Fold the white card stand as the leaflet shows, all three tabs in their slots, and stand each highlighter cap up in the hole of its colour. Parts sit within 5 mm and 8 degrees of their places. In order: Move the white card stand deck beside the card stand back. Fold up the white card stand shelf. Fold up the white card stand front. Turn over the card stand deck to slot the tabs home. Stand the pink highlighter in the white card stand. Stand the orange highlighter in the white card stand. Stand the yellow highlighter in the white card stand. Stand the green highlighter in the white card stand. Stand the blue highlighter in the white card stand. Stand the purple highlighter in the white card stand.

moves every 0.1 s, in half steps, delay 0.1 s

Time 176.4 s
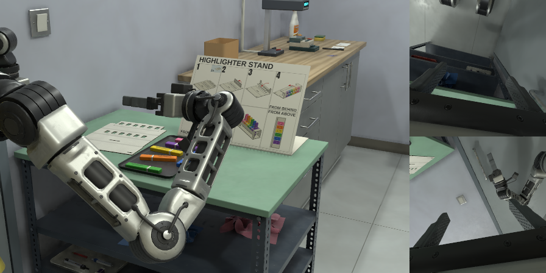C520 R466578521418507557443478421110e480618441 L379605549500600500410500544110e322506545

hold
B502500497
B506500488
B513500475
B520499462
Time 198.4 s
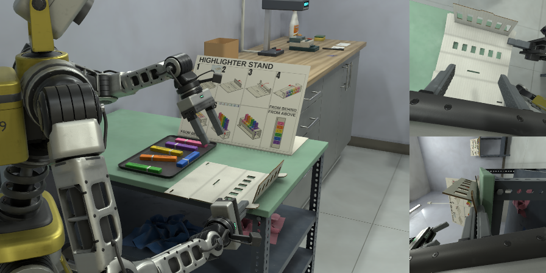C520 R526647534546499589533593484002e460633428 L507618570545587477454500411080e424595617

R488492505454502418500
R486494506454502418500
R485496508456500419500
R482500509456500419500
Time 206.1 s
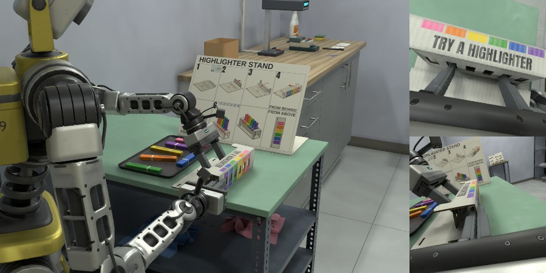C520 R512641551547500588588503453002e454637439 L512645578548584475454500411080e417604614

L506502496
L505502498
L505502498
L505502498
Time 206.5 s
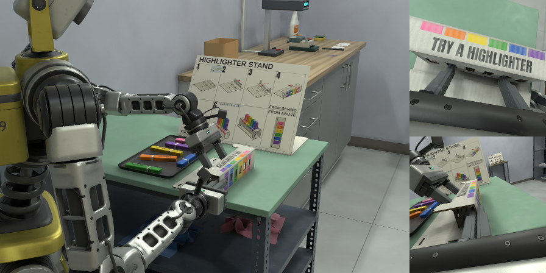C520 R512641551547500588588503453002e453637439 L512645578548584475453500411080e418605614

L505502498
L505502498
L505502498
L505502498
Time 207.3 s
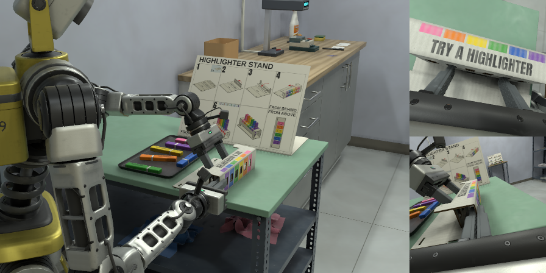C520 R512641551548500588588503452002e453637439 L514645578548584475453500412080e419605613

L497512501
L497514501
L497514501
hold
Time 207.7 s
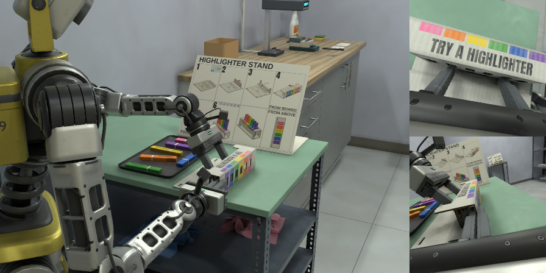C520 R512641551547500588588503453002e453637439 L513646578549583474454499411080e418605613

hold
L495500502
L488486505
L475454514
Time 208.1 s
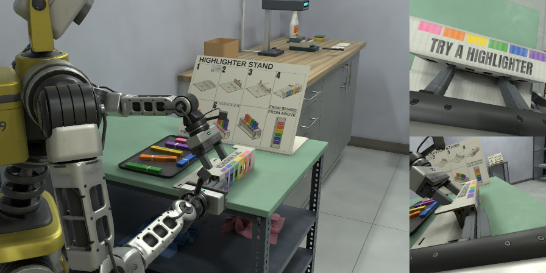C520 R512641551547500588588503453002e453637439 L512645578548584474454499411080e417605614

L460422526
L452398536502500501500
L454386542503500504500
L469390543504500506500
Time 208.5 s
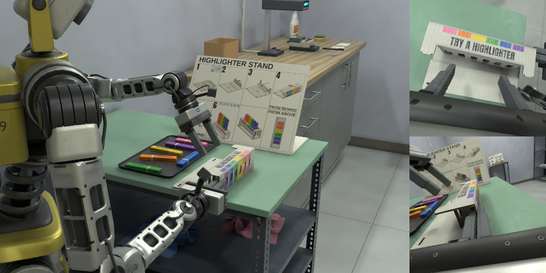C520 R512641551547500588588503453002e453637439 L503624585548585476454501411080e410595621

L486408540503502508500
L496446525
L498482508
hold
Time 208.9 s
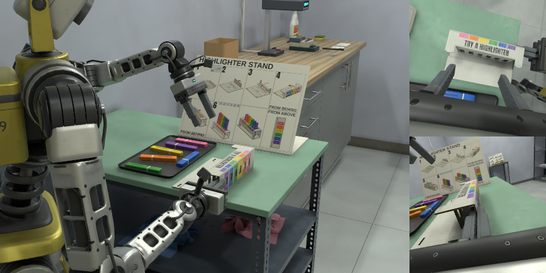C520 R512641551547500588588503453002e453637439 L501612591545586477453500412080e411589623

hold
R495494506489500481500
R486484513478500460500
R477476522467500438500
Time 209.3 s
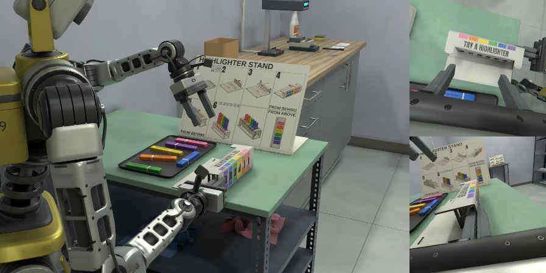C520 R511639553547500589588487454002e455637438 L501611591545586477453500412080e411589623

R471472530459500425500
R465476534458500420500
R462484535455500416500
R459492537455500416500
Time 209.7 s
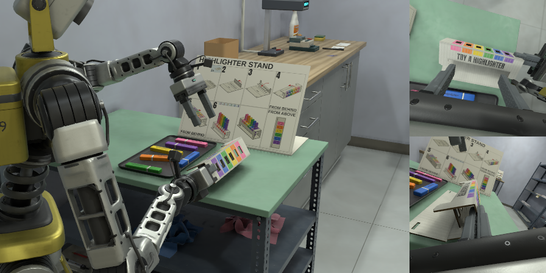C520 R502632561547500589558424470002e467634440 L501612591545586477453500412080e411589623

R459500537458500420500
R464508531463500432500
R471512526470500444500e521494524
R477514518478500460500e515496519
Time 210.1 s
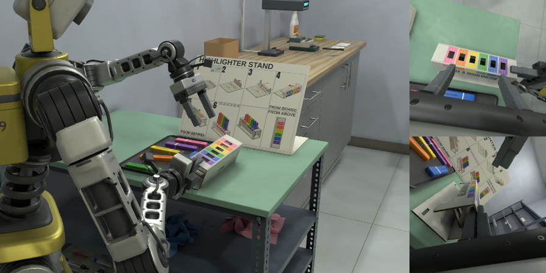C520 R495632566547500589520403489002e473633446 L501612591545586477453500412080e411589623

R482514513485500472500
R484512510489500478500
R487512507489500481500
R491514504491500487500
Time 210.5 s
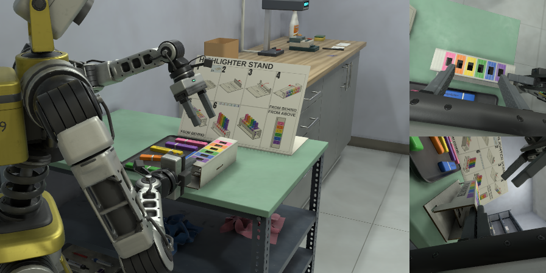C520 R492634568547499588501400499002e474632448 L501612591545586477453500412080e412589623

R494516504493500492500
R496522503495500493500
R497522501
R499522502496500498500
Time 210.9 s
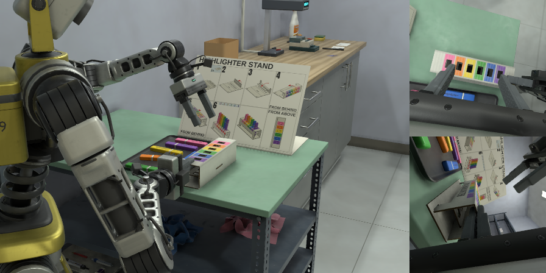C520 R491634569547498588496400500002e474632449 L501611590545586477453500412080e412589623

hold
hold
R515508492497506505500 L492514529494500499460
R535496484500512509500 L479528559488500496460
R556494475502520505500 L469536583486498493460
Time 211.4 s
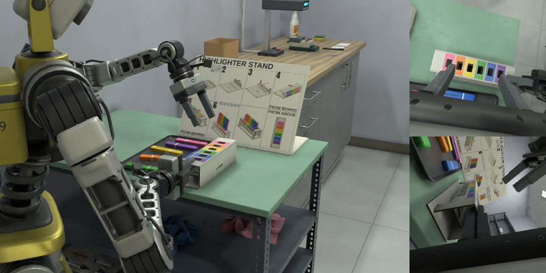C520 R493634568549500587498400501002e474633448 L499614595545585474453498412062e406589624

R566494468502526501500 L466538593485496490487
R568502467500528500500 L464538601486492488500
R558504474500526500520e499500502 L464536605490490488500
R533502483502516501500 L463534607495490488500
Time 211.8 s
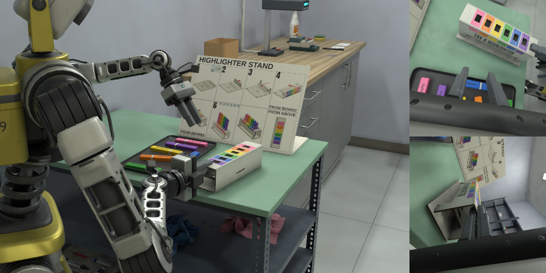C520 R507634561564500576500400500007e473633447 L492622615553579467457492410034e390587625

R511500492 L462534606497488487500
R489502486 L457536606500486487500
R473500473 L457536602504484488500
R461500458 L465536586507486490500
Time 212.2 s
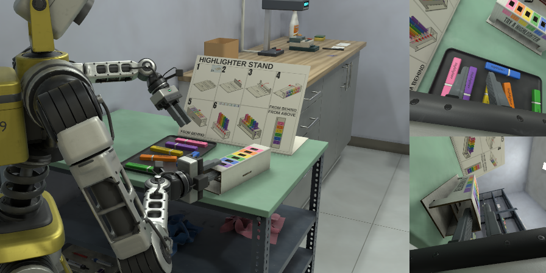C520 R508634558568500573500400500022e472633444 L483630639563573472465494407034e382585625

R464500443 L475536566508488493500
R493502422 L486524536506492496500
R528502406e516464407 L496508512
R551500400e527450404 L500500500
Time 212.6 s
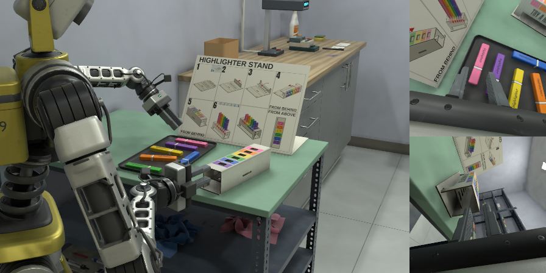C520 R504634543568500573500400500022e471629428 L478635651568571480472500404034e380586624

R560500405e523444411
R553500417
R544500432
R524500461
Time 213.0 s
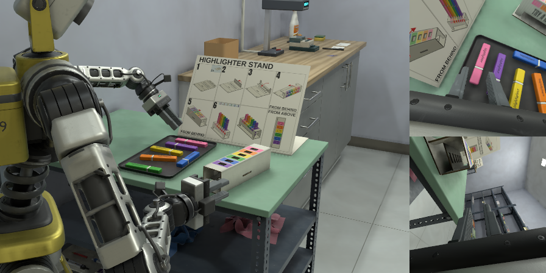C520 R516634524568500574500400500022e475618411 L478635651568571480472500404034e380586624

R508500488
hold
hold
L506512496
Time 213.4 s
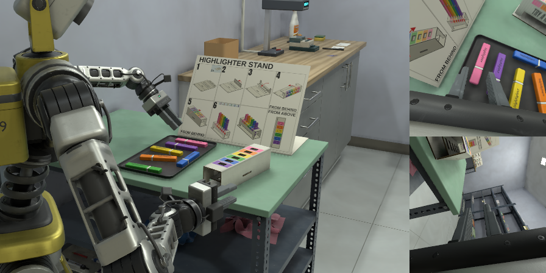C520 R518634521568500573500400500022e475617410 L478635651568571480472500404034e380586624

L513528493
L517536493
L518536496
L513532496
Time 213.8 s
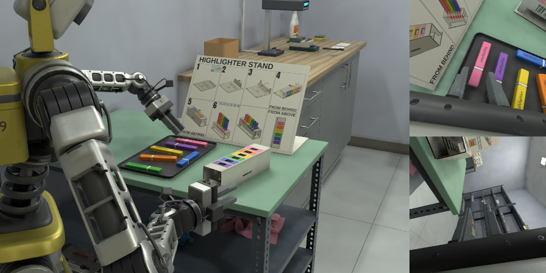C520 R518634521568500573500400500022e475617410 L481641649568571480472500404034e384590623

L509526496
L504520497
L500514500
L499508502
